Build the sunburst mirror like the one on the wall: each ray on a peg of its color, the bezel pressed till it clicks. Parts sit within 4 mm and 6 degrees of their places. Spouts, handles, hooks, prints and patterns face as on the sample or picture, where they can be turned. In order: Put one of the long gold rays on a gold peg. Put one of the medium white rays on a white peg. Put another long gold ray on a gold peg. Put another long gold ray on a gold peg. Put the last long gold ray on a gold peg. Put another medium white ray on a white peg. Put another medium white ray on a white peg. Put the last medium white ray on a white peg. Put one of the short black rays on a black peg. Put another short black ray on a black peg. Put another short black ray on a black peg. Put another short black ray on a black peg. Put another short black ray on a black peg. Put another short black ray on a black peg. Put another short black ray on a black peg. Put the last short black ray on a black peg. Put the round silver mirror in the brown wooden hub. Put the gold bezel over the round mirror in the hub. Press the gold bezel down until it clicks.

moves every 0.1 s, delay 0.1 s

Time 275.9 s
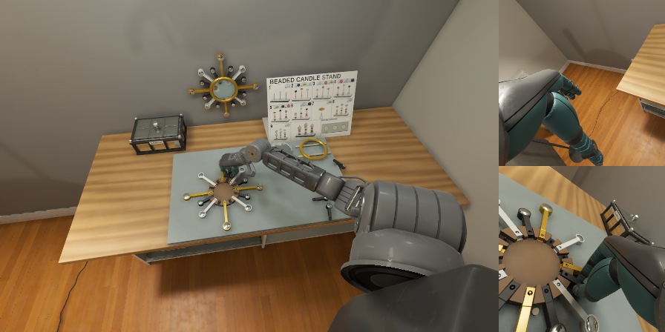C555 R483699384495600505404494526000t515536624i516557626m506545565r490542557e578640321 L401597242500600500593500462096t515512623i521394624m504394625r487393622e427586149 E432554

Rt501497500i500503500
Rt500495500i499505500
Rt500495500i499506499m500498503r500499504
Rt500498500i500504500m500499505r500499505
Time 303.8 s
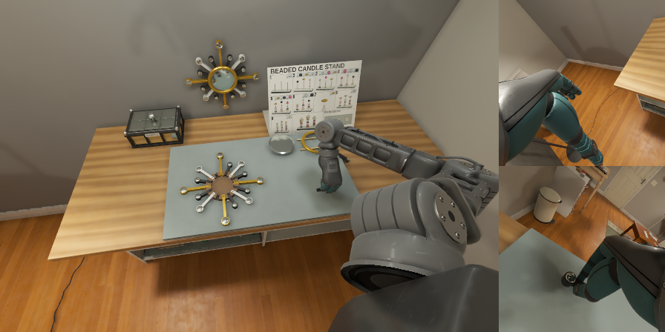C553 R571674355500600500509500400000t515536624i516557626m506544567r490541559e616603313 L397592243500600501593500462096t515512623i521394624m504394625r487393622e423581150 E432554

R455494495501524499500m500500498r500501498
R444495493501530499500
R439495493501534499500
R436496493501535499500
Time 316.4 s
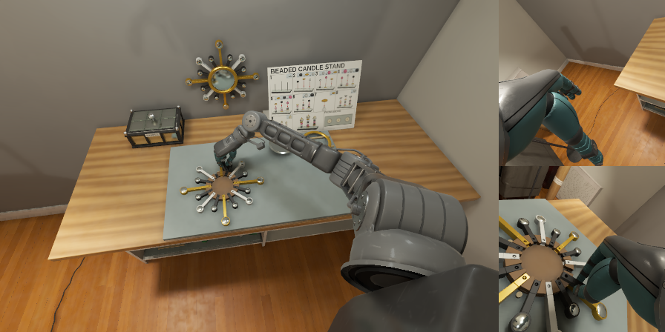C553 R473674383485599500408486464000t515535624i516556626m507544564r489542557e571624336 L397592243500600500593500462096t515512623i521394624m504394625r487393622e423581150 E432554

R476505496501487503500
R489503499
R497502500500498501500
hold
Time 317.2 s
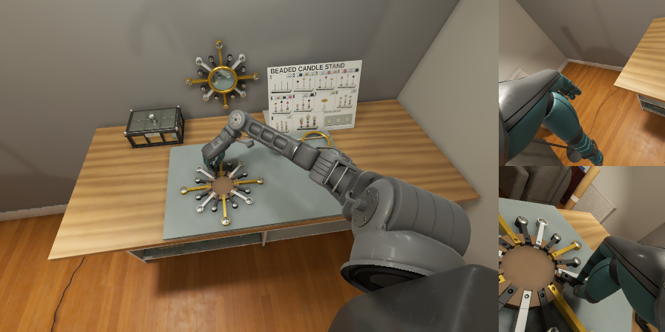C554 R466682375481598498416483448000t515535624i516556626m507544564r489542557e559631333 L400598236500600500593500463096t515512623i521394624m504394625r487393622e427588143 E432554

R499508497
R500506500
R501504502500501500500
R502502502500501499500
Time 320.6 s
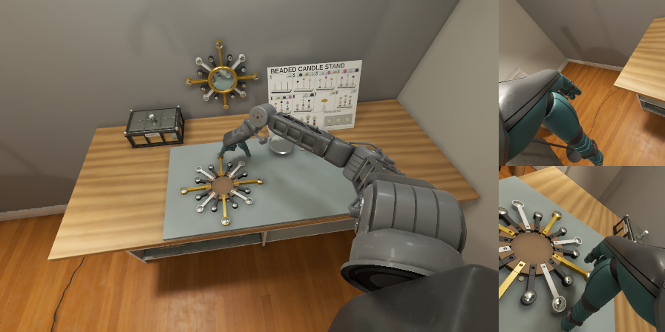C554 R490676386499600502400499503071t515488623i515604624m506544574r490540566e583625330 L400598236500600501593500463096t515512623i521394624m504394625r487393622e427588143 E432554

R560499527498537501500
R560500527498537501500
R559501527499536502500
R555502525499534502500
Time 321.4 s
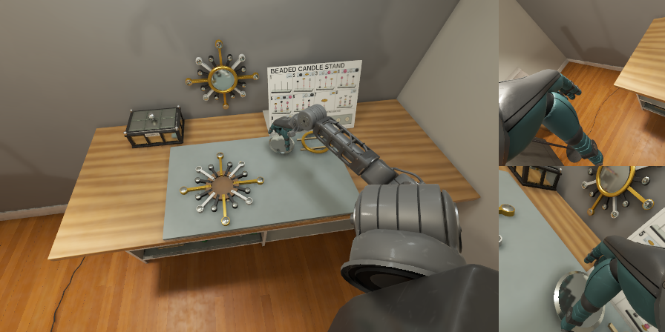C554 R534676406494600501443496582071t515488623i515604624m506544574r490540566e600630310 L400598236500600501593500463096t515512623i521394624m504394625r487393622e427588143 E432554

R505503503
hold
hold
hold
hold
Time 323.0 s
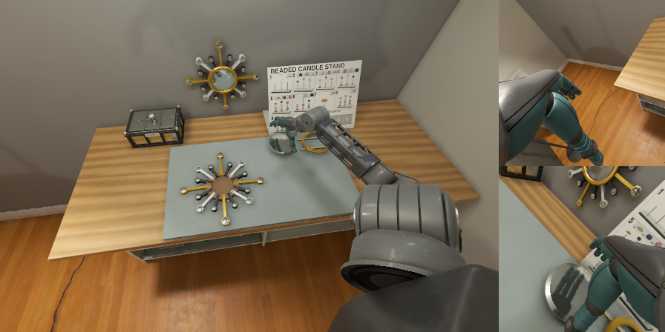C554 R537677408494600501450496587096t515464607i521631607m504626611r487623609e600631309 L400598236500600500593500463096t515512623i521394624m504394625r487393622e427588143 E432554

R498506502t500504504i500495504m500495504r500498503
R497512504t500504504i500495504m500495504r500495504
R496516505t500504504i500497503m500497502
R496516504t500504503
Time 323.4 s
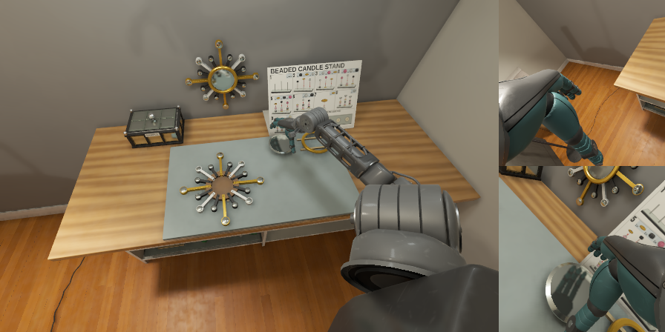C554 R537680408494600501450496587096t515467610i521624611m504624613r487624610e599632310 L400598236500600500593500463096t515512623i521394624m504394625r487393622e427587143 E432554

R497514503t500501500i500499500m500499500
R498513501t500504502i500497501m500498501
R500510500t501500500i500499501m500501500
R500507500t500503502i500497502m500499500
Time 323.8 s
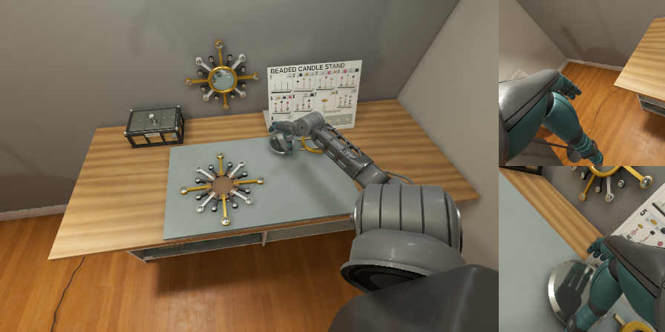C554 R536685410494600501450496587096t515471613i521622613m504622614r487623611e596633310 L400598236500600500593500463096t515512623i521394624m504394625r487393622e427587143 E432554

R500503500t500506504i500495503m500498501
Rt500509505i500494503m500497502
Rt500498499i500502500m500501500r500495504
Rt500500499i500501500m500501500r500493505
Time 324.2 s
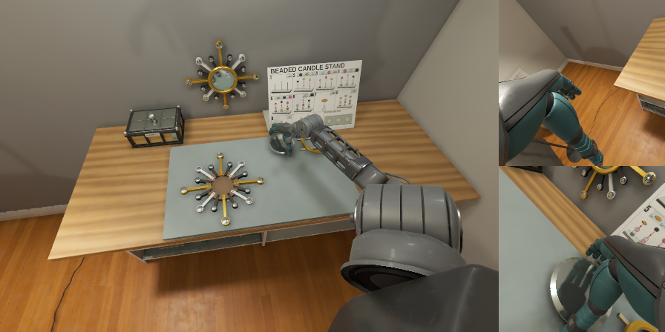C554 R536687410494600501450496587096t515477617i521616617m504620616r487623611e596634310 L400598236500600500593500463096t515512623i521394624m504394625r487393622e427587143 E432554

Rt500499500i500494504m500492506r500492506
Rt500510506i500488508m500489508r500488507
Rt500510506i500489506m500488507r500489506
Rm500495503r500495503
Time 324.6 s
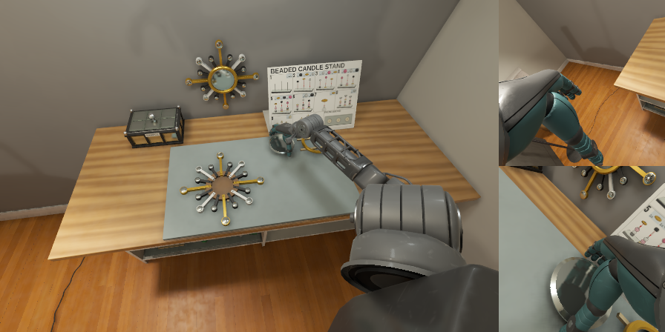C554 R536687410494600501450496587096t515479618i521613621m504614621r487613618e596634310 L400598236500600500593500463096t515512623i521394624m504394625r487393622e427588143 E432554

Rt500495497m500495502r500497501
Rt500497498m500501500r500496500
Rt500511504i500496502m500499500
Rt500521506i500496501m500498500
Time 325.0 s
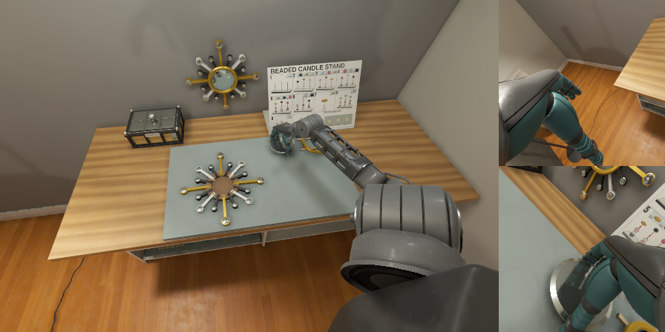C553 R535681416494600501451496587096t515478618i521605624m504607625r487605622e594627316 L397592243500600501593500462096t515512623i521394624m504394625r487393622e423581150 E432554

Rt501522506i500495502m500496500r500499500
R500497500t500516504i500491503r500496501
R500493500t499512503i499488504m500495501r501493502
R500488501t498511502m500494501
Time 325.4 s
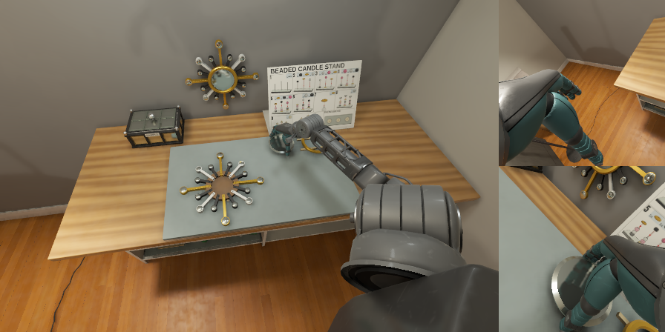C554 R536687409494600501450496587096t517486622i521609623m504609624r487606621e596633310 L400598236500600500593500463096t515512623i521394624m504394625r487393622e427588143 E432554

R499484501t497512503
R495484497
R490488491
R480493483t498514503i500491503m501496501r501496501
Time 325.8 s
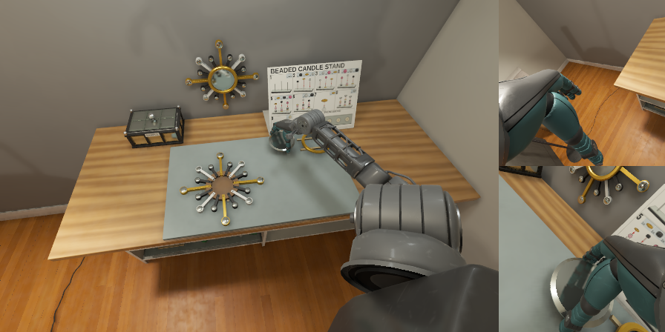C554 R535681409494600501450496587096t516484621i521607624m504607624r487604622e597633311 L400598236500600501593500463096t515512623i521394624m504394625r487393622e427587143 E432554

R471494475
R462494469
R458495465
R456496464
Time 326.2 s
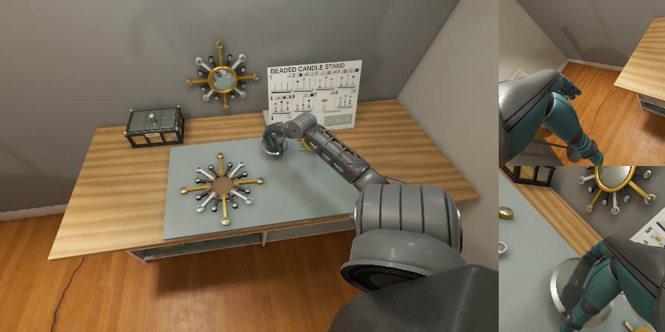C554 R525679400495600501450496587096t515485622i522607624m504608624r487605621e596635307 L400598236500600500593500463096t515512623i521394624m504394625r487393622e427587143 E432554

R456497464t498510502i499491503m500497500r501497501
R457499464t498507501i499493502m500498500
R457500464t498504501i499494502m500498500r501498501
R457502464t498503500i499495502m500498500
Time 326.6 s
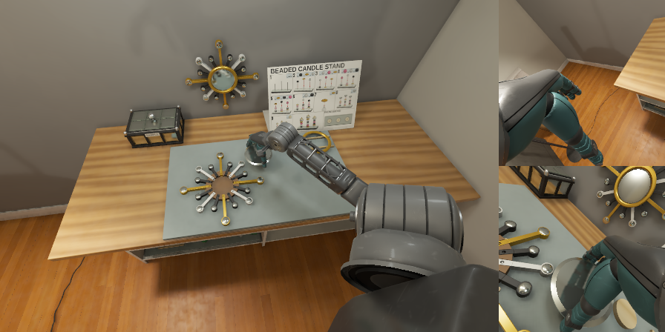C554 R507678385495600501450496587096t515485622i521608623m504609624r488606621e590641304 L400598236500600500593500463096t515512623i521394624m504394625r487393622e427587143 E432554

R456503464t499507501i499494502m500496500r500496501
R456504463t500513503i499492502
R457505463t500513503i500490503m500495501
R461507467r501496501
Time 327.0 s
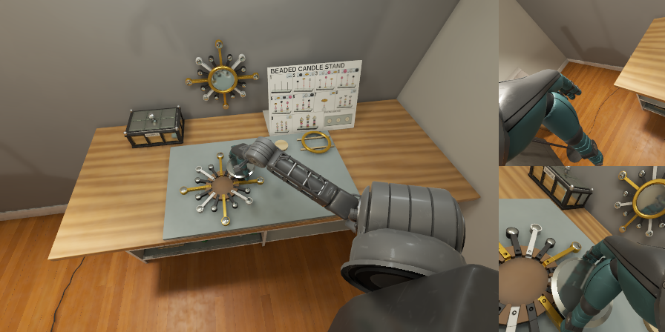C554 R490680371495600501451496587096t515485621i521607624m504608624r487605622e581647301 L400598236500600500593500463096t515512623i521394624m504394625r487393622e427587143 E432554

R467508473
R476508480
R485508487
R493505494
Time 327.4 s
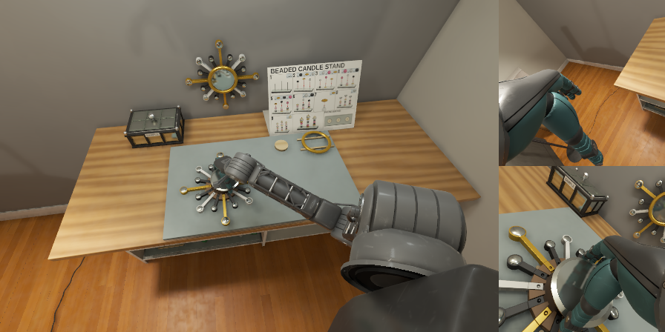C554 R476683359495600501451496587096t516485621i522607624m504608624r488605622e572651298 L400598236500600500593500463096t515512623i521394624m504394625r487393622e427587143 E432554

hold
R500500500500500501500
R500500500
Rt498511502i499490503m500494501
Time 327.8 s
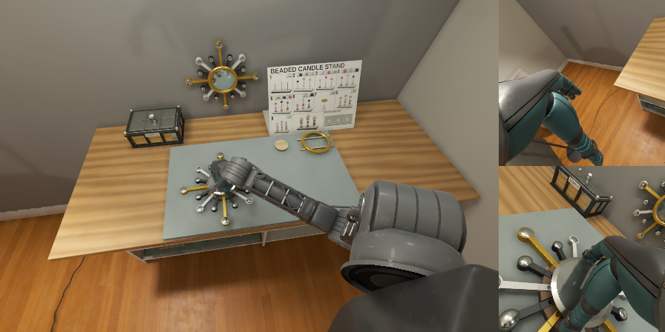C554 R474684358494600501451496587096t516485621i522607624m504608624r488605622e571651297 L400598236500600500593500463096t515512623i521394624m504394625r487393622e427587143 E432554

hold
R499501499
R499503498
R499504498
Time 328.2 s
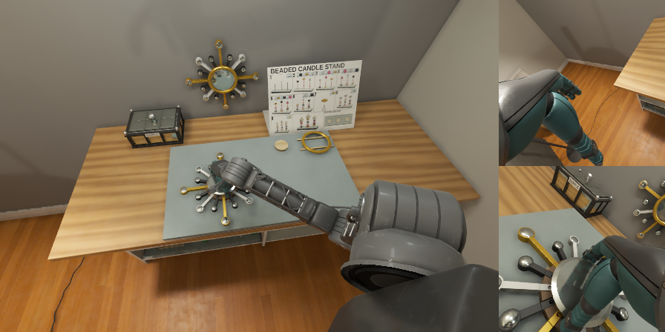C554 R474685357494600501451496587096t516486622i521607624m504608624r488605622e571651297 L400598236500600500593500463096t515512623i521394624m504394625r487393622e427588143 E432554

R500503500
hold
R500501501
R500501500
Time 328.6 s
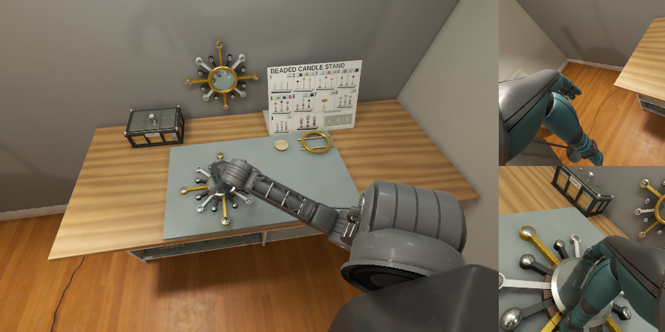C554 R474686357494600501451496587096t516486621i521607624m504608624r488605622e570652296 L400598236500600500593500463096t515512623i521394624m504394625r487393622e427588143 E432554

R500502500t498506502i500494502m500497501r500497501
Rt500501500i500499500m500499500r500499500
Rt500499499i500502499m500502499r500502499
Rt500497498i500505497m500505497r500505498
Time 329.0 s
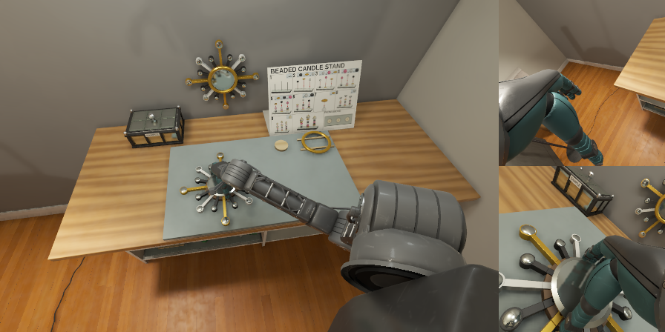C553 R473680364494600501451496587096t515484621i521608623m504609624r487605622e569645302 L397592243500600500593500462096t515512623i521394624m504394625r487393622e423581150 E432554

Rt499495497i500507495m500506496r500508496
Rt499494497i500506496m500505497r500508495
Rt500498499
Ri500501500
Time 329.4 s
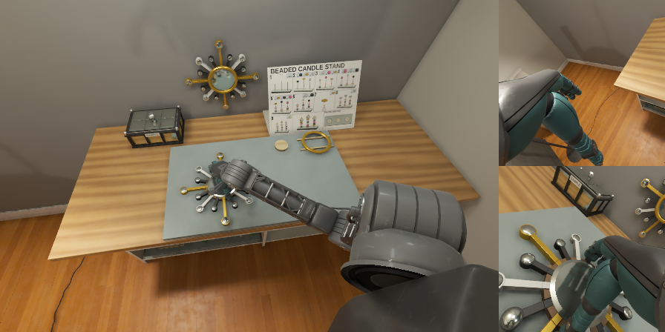C554 R474686357494600501451496587096t515478618i522615619m504615620r487614617e571652296 L400598236500600500593500463096t515512623i521394624m504394625r487393622e427588143 E432554

Rr500501500
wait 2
R500494500
R500488500
R500482500e500497508
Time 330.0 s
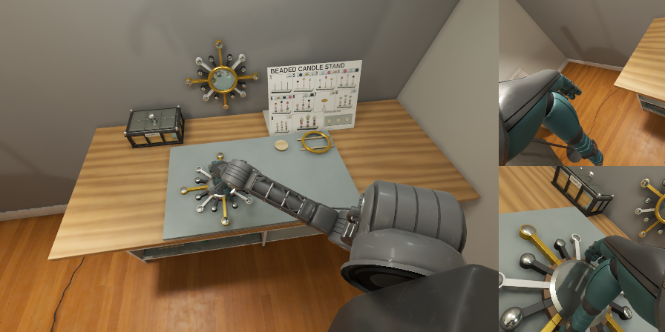C554 R474686357494600501451496587096t515479618i522615619m504616620r487616616e571652296 L400598236500600500593500463096t515512623i521394624m504394625r487393622e427588143 E432554

R501481501t500498499i500506496m500506496r500506496
R507484504t500490494i500512491m500512491r500510492
R515491508500501499500t498489493r500510492
R528496515500502499500t499492493
